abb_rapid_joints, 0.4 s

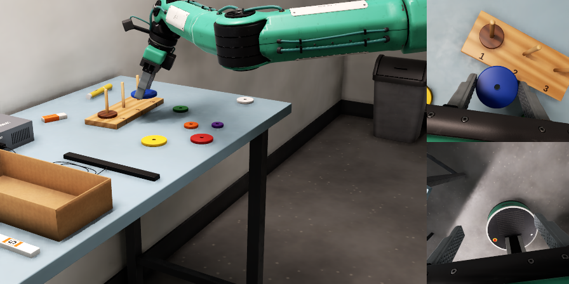R joints 102 7 -76 79 -81 107 -105, 575 58 316, 0 0 -100, 0 -100 0, 110. L joints 63 75 -62 70 63 -79 -116, 585 765 81, 15 35 -92, 92 -38 0, 65. Torso joints 588. Camera -890 984 510, 90 -25 -36, -26 -96 0
T_ROB_R: MoveAbsJ [101.6,7.0,-75.6,79.2,-81.4,107.4,-105.0], vmax, fine, tool0;
T_ROB_R: g_MoveTo 110.0;
T_ROB_L: MoveAbsJ [63.1,74.6,-61.6,70.4,62.6,-79.1,-116.3], vmax, fine, tool0;
T_ROB_L: g_MoveTo 64.6;
Set_torso [587.8];

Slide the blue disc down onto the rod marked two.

T_ROB_R: MoveAbsJ [101.7,7.0,-75.5,79.3,-81.2,107.5,-104.9], vmax, fine, tool0;
T_ROB_L: MoveAbsJ [74.4,62.1,-62.3,46.5,58.0,-79.7,-129.6], vmax, fine, tool0;
T_ROB_L: g_MoveTo 54.0;
Set_torso [586.4];
